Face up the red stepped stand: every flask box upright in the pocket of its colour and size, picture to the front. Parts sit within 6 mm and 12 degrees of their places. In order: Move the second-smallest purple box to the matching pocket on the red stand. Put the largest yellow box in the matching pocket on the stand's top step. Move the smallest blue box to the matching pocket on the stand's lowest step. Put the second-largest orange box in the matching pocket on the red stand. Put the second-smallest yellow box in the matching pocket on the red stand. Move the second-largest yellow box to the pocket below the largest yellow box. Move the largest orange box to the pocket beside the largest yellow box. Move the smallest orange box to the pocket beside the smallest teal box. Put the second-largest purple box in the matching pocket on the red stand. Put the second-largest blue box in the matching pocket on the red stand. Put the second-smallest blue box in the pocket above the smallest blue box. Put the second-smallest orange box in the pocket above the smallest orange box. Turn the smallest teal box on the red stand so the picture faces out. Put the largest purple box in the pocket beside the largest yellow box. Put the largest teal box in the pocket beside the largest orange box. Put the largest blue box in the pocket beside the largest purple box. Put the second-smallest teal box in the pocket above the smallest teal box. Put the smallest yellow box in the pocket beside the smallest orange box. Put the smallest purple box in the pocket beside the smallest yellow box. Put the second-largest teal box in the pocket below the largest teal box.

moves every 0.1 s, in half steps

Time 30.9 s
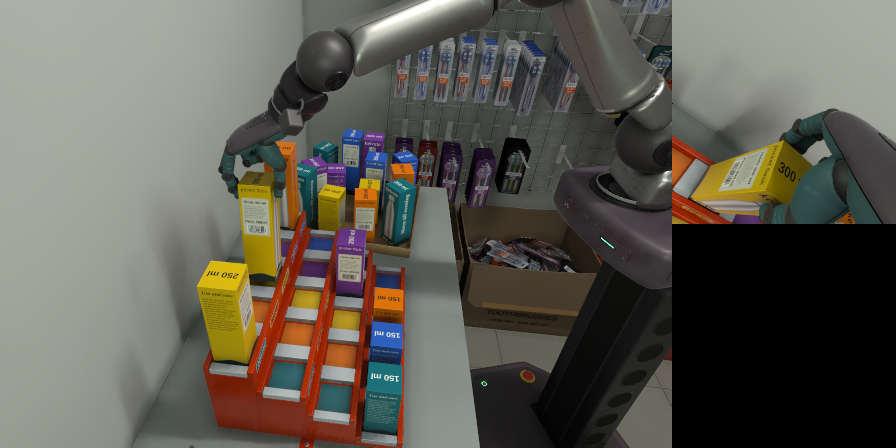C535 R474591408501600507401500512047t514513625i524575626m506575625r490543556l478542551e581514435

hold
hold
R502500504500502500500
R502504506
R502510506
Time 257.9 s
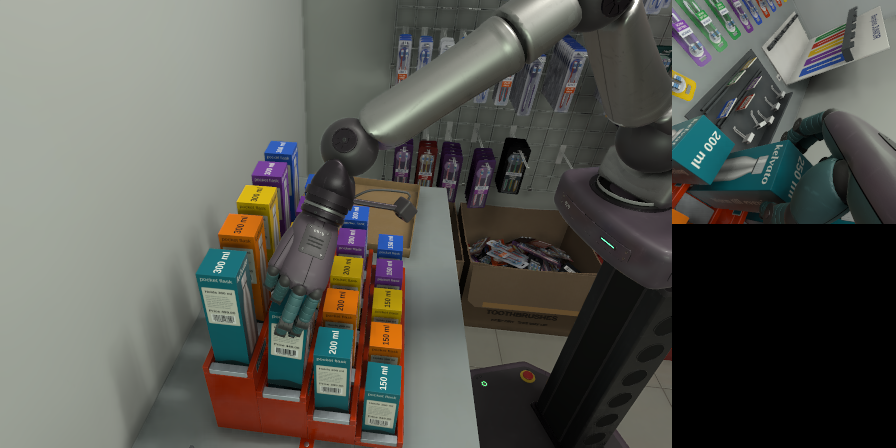C535 R491611360465593505487501401047t515515625i523577625m506577626r490543556l478542551e584516406

R480512504498500484500
R480510506498500486500
R486508506498500488500
R492504506
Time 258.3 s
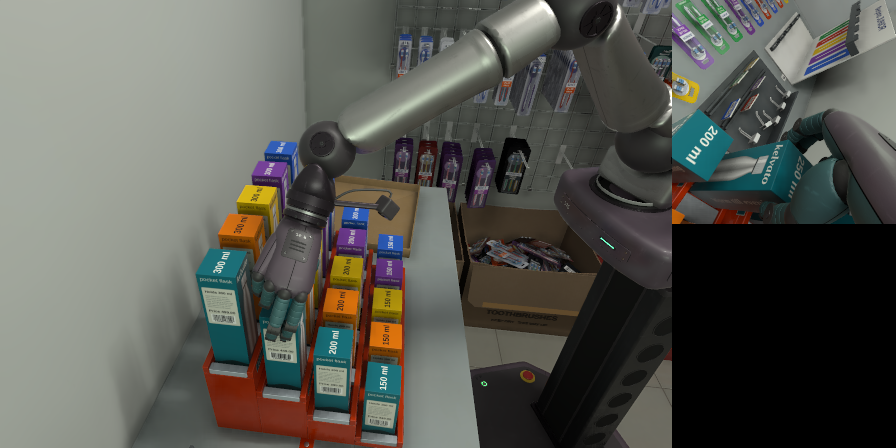C535 R488613361472596504487501401047t515515625i523577625m506577626r490543556l478542551e579521405

hold
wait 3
Rt500510499i500495500m500495499
Rt501500500i500500501m500499500
R502496504t500498500i500502500m500502500
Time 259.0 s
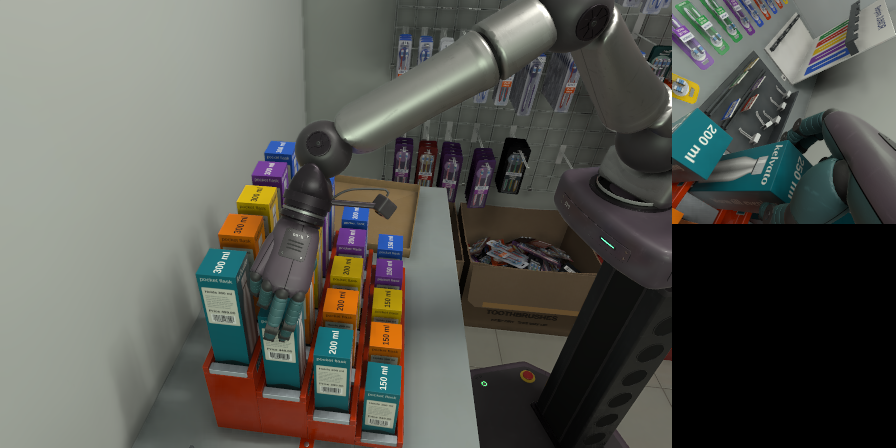C535 R488613361473596504487501401050t515513625i523577626m506577626r490543556l478542551e578522405

R502490504t500496500i500504500m500504500
R502472504t500493500i500509500m500510500r500499502l500499501
R508450502t500494500i500507500m500508500r500500504l500500503
R528430498t500497500r500499504l500499503
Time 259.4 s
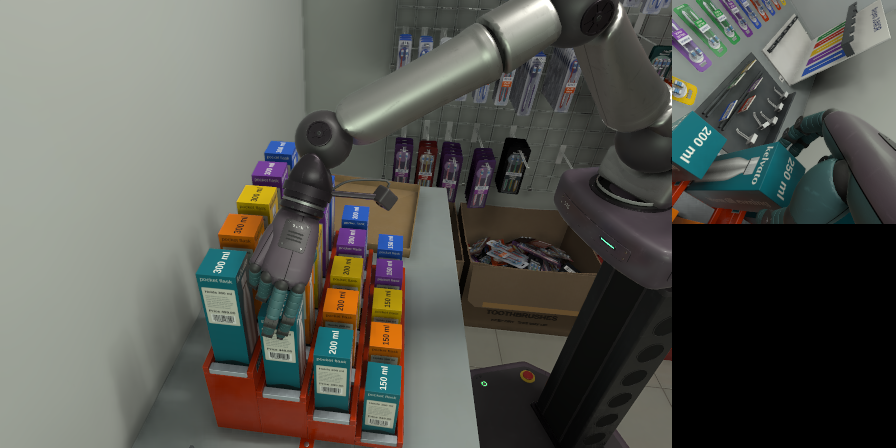C535 R488609361473596504487501401065t515506625i523586626m506586626r490543559l478542553e580521405

R554420494t500501500m500501500r500497504l501498506
R582420491t500501500r500497504e576430499
R604424489500500498500r500498503l500500503
R616434487r500500502l500500502
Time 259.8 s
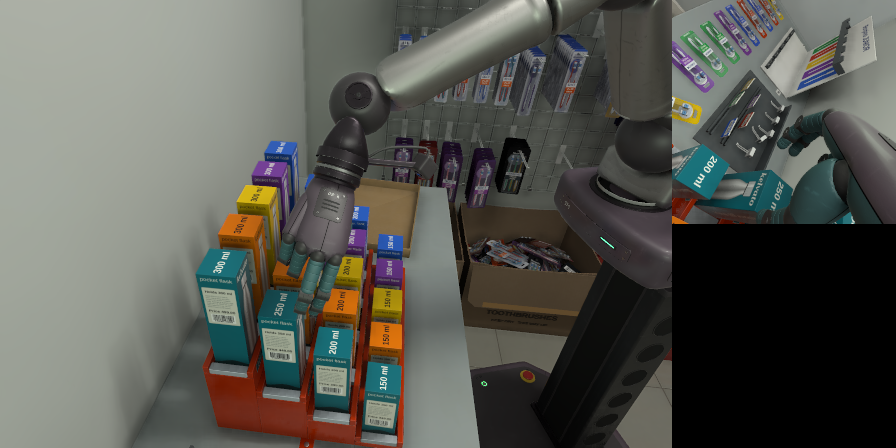C535 R502596359473596504487501401064t515507625i523586626m506587626r490539564l478540558e591510406

R616444487r500500502
R604456489
R586466493r500501502
R556478497
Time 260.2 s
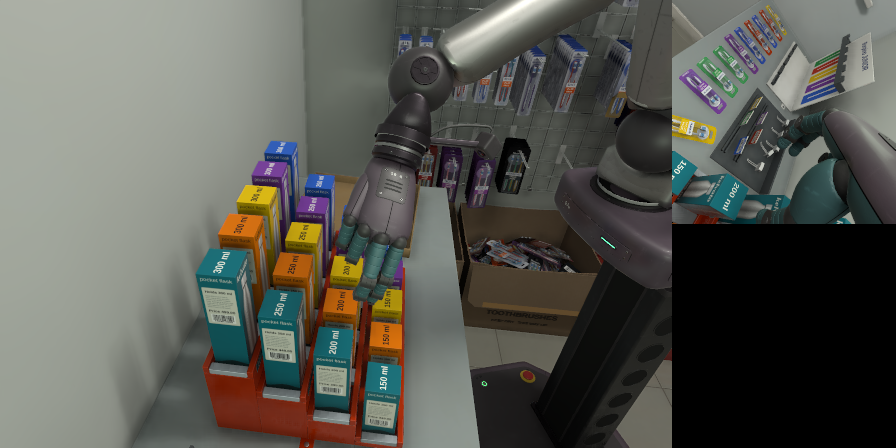C535 R518588357473596504487501401064t515507625i523586626m506587626r490540566l478540559e606500409

hold
hold
hold
hold
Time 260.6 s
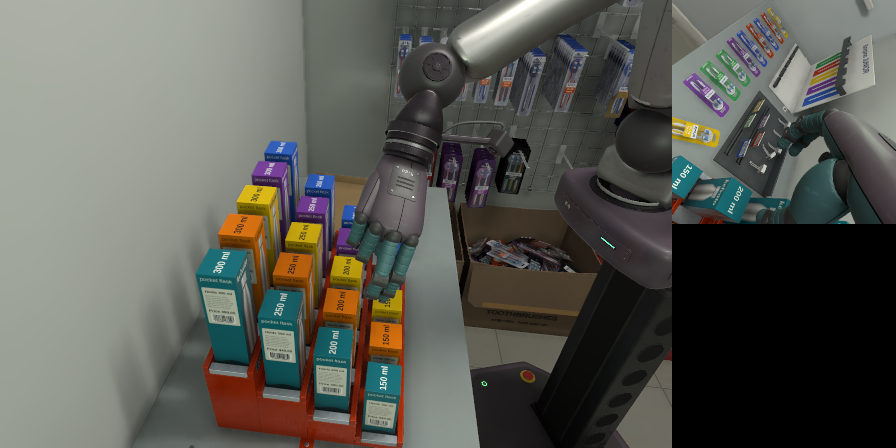C535 R520588357474596504487501401064t515507625i523586626m506587626r490540566l478540559e609498409

hold
hold
hold
hold
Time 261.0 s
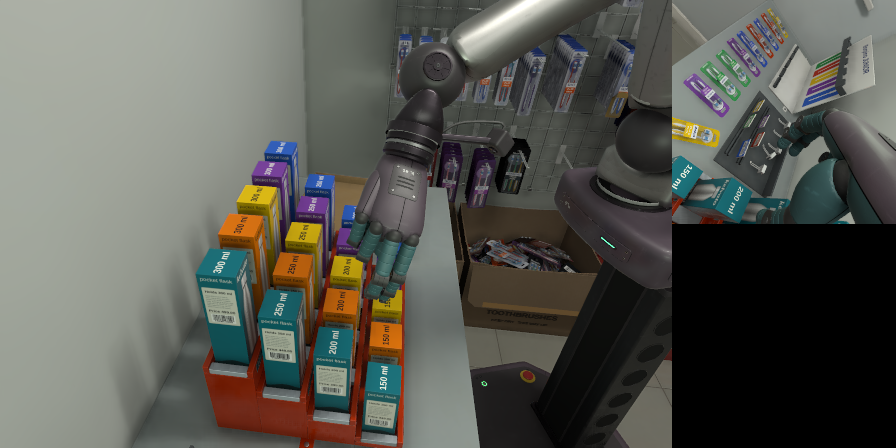C535 R520588357474596504487501401064t515507625i523586626m506587626r490540566l478540559e609498409

hold
hold
hold
hold
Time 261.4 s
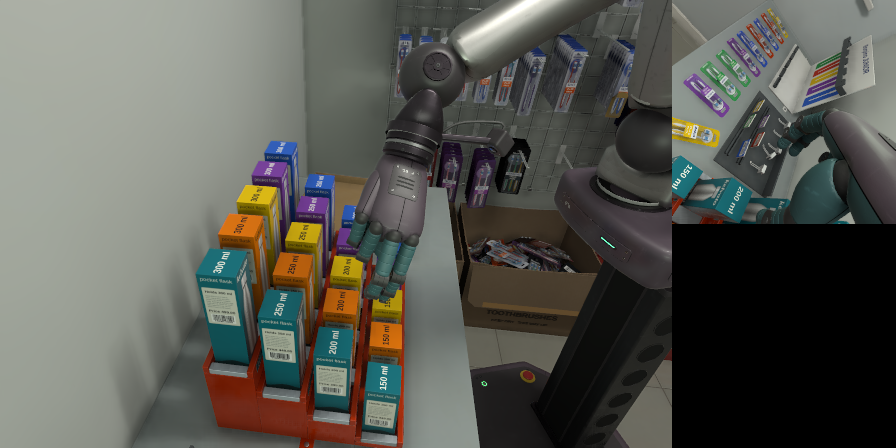C535 R520588357474596504487501401064t515507625i523586626m506587626r490540566l478540559e609498409

done
